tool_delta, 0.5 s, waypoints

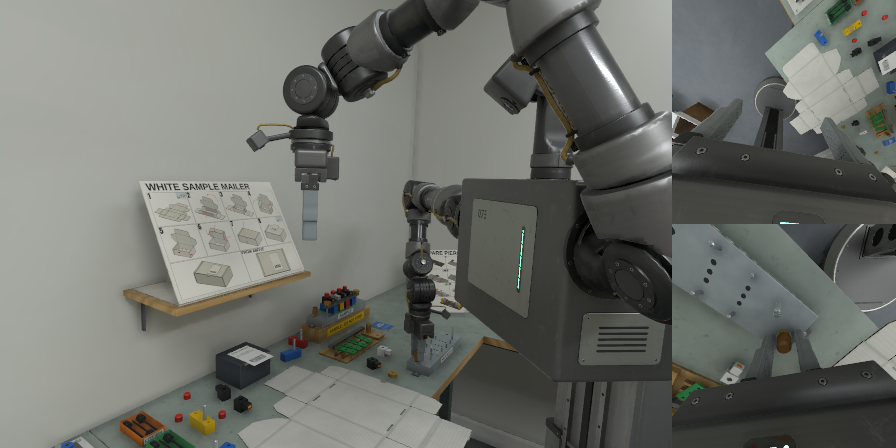R 275 553 1186, 0 100 0, 27 0 -96, 29. L -41 83 630, 0 100 0, -8 0 100, 110. Camera 605, 0 12 99, 100 -3 0

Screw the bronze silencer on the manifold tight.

R500500500500500373500 L500500500500500500500
